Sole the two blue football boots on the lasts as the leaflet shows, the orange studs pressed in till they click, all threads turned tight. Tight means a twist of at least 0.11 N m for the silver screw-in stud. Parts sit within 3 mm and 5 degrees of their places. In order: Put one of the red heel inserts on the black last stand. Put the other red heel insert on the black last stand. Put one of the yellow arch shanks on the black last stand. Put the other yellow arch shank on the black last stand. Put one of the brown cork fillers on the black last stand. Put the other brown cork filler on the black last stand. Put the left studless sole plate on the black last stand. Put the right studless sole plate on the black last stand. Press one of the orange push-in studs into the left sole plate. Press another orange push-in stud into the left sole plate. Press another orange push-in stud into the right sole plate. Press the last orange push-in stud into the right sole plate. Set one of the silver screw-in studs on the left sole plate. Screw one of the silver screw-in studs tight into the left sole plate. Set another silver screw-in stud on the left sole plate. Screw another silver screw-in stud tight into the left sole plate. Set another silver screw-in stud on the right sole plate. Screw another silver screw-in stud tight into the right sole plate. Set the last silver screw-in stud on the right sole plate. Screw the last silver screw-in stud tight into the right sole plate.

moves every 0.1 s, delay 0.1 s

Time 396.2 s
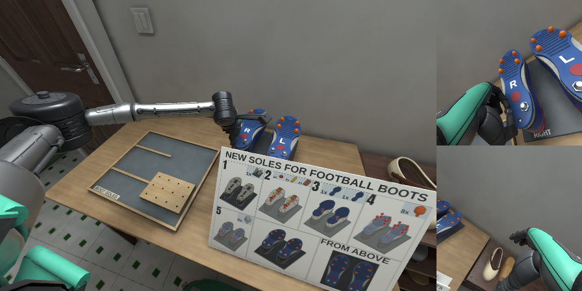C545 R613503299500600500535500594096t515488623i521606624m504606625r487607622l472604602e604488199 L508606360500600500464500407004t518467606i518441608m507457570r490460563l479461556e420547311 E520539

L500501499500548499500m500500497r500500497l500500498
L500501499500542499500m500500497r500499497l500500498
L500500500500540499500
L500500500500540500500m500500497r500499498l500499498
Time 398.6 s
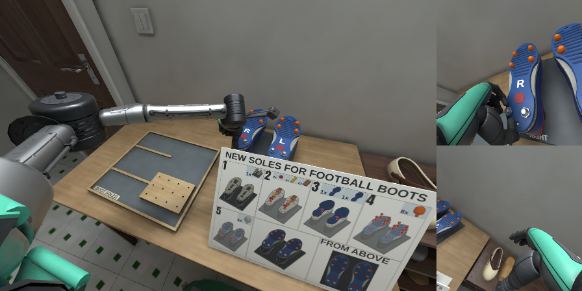C545 R613503299500600500535500594096t515488623i521606624m504606625r487607622l472604602e604488199 L508606359502600500515500401014t517474607i517432607m507456574r490460566l479461559e425548313 E520539

L500500498500475501500
L500500499500489502500t500496500i500505501
Li500505500
Lt500498500i500505500
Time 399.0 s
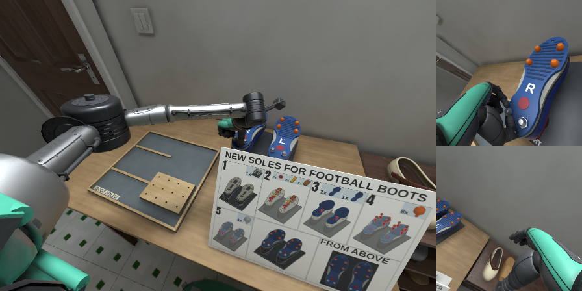C545 R613503299500600500535500594096t515488623i521606624m504606625r487607622l472604602e604488199 L508606359501600501547501412008t517470606i518438608m507456574r490460566l479461560e436551314 E520539

Lt500498500i501505500
L500500500499516500500i500500499e486494499
L500500500499538500500t501498499i501503498r500500499
L500500500500551499500t501494497i501507496m500500497r500500497l500500497
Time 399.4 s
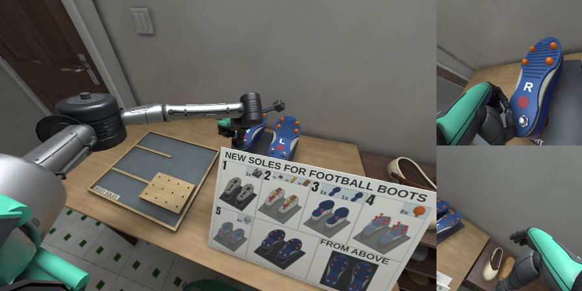C545 R613503299500600500535500594096t515488623i521606624m504606625r487607622l472604602e604489199 L508606359500600500532500405005t517468607i518440608m507456574r490460566l479461560e434550314 E520539

L500500500500555499500t501491495i502511494l501500497e455492489
L500499500500556500500m500500497r500500497
L500499499500556500500t500490495i502512494m500500497r500500497l501499498e471489490
L500499499500551499500m500500497l500500498
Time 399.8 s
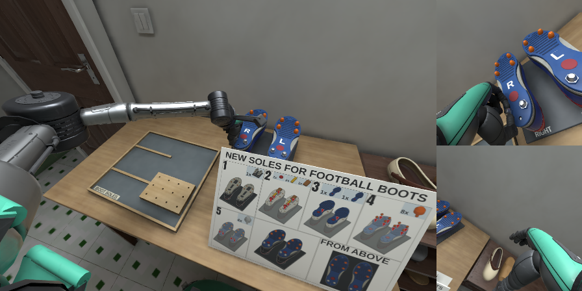C545 R613503299500600500535500594096t515488623i521606624m504606625r487607622l472604602e604488199 L508606359499600500453500412004t518467606i518440607m507456571r490460563l479461557e418546310 E520539

L500499499500545499500m500500497r500500497l500500498
L500499500500541499500m500500497r500500497l500500498
L500499500500540499500
L500499500500540499500m500500497r500499497l500499498
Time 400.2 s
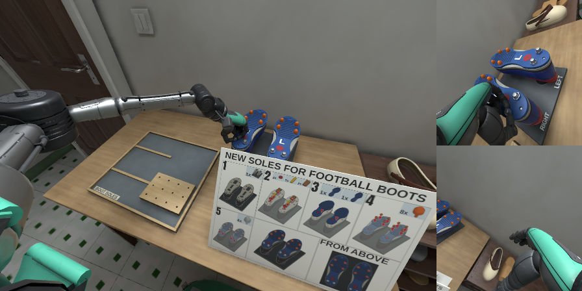C545 R613503299500600500535500594096t515488623i521606624m504606625r487607622l472604602e604489199 L508606360499600500409500459004t517467606i518440608m507456567r491460559l479460554e414545309 E520539

L500499500500537499500
L500499500500527499500
L500499500500515499500t501494497i502508496l500500499
Lt500498499i500502499m500500501r500500501l500500501
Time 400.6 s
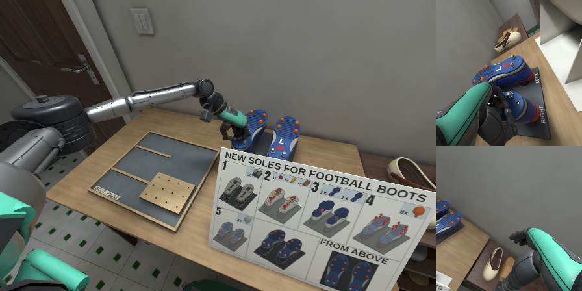C545 R613503299500600500535500594096t515488623i521606624m504606625r487607622l472604602e604489199 L508606360500600501400500504004t517467606i518441608m507456564r491459557l479459552e419549311 E520539

Lt500501500i500499500
Lt500502500i500498500
L499499500500495500500t500503500i500498500
L499500500500480500500t500503500i500498500
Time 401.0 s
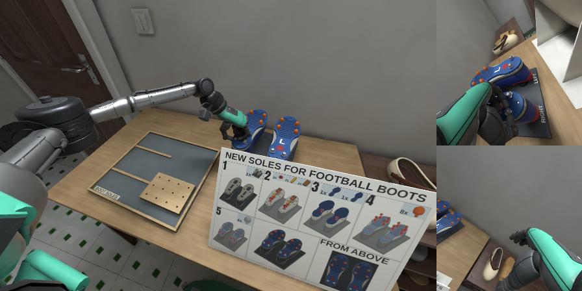C545 R613503299500600500535500594096t515488623i521606624m504606625r487607622l472604602e604489199 L509606360501600501400501505006t518468606i518439608m507456565r491459558l478459553e420549311 E520539

L499500500500466500500t500506500i499493499m500500502r500501502l500501501
L499500499500461500500t500504500m500501505r500502503l500500502
L500500498500461500500m500500506r500502503l500500502
L501499499500460500500i500499500m499500506r499499504l500500502e496503498
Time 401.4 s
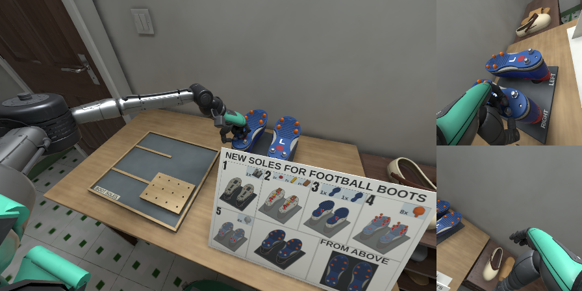C545 R613503299500600500535500594096t515488623i521606624m504606625r487607622l472604602e604489199 L508606360500600501409500459014t518474606i517432608m507457569r491461560l478460555e414546309 E520539

L501499499500458500500r499499504
L500500500500454500500m500500503l500500502
L500499500500451500500r500500502
L500500499500447500500m500500501r500500502l500500502
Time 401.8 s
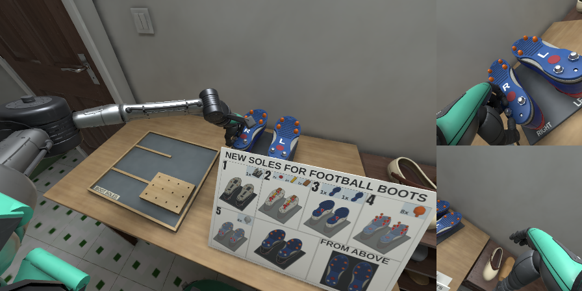C545 R613503299500600500535500594096t515488623i521606624m504606625r487607622l472604602e604488199 L508606359501600500452500412015t518474606i517432608m506456574r490460565l478460557e414548309 E520539

L500500499500445500500e539507512
L500500500500444501500
L500500499500452502500t500495500i500505500l501501502
L500500498500470502500
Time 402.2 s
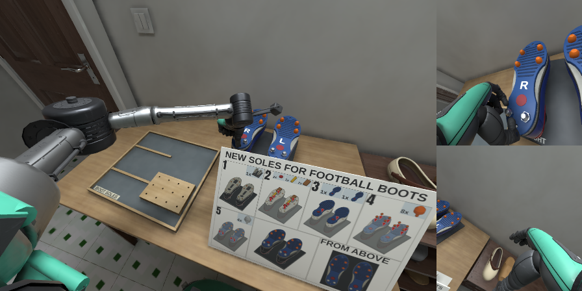C545 R613503299500600500535500594096t515488623i521606624m504606625r487607622l472604602e604488199 L508606359502600501528500404015t518474606i517432608m506456574r490460566l478460558e428551313 E520539

L499500499500486501500l501501501
L499500499499495501500t500498500i501505500
L499500499499498501500i501505500
Lt500499500i501505500
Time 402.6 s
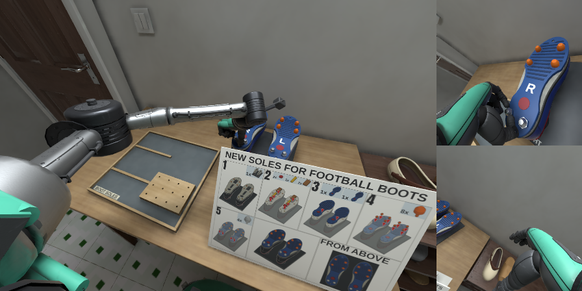C545 R613503299500600500535500594096t515488623i521606624m504606625r487607622l472604602e604488199 L508606359501600501547500412007t518469606i518438608m506457574r490460566l479461560e436553314 E520539

Lt500497500i500505500
L500500500500511500500t500499500i500501500
L500501500500532500500t500497498i500504497m500500499r500499499l500500499e471492497
L500501500500548500500t501493496i502508495m500500497r500500497l500500497
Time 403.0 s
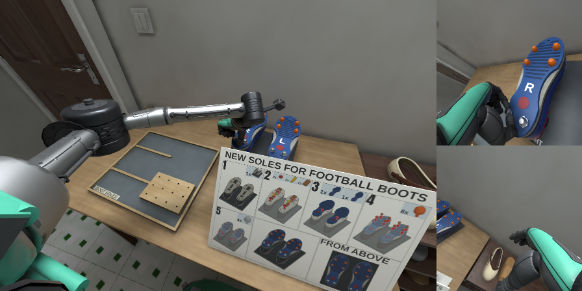C545 R613503299500600500535500594096t515488623i521606624m504606625r487607622l472604602e604488199 L508606359500600500536500407005t518468607i518440609m506457574r490460566l479461560e435553314 E520539

L500500500500555500500t501490495i502511494l501500497
L500500500500556500500m500500497r500500497e459492488
L500500499500556499500t501490495i502512494m500500497r500500497l501499497
L500500499499553499500m500500497e478487493
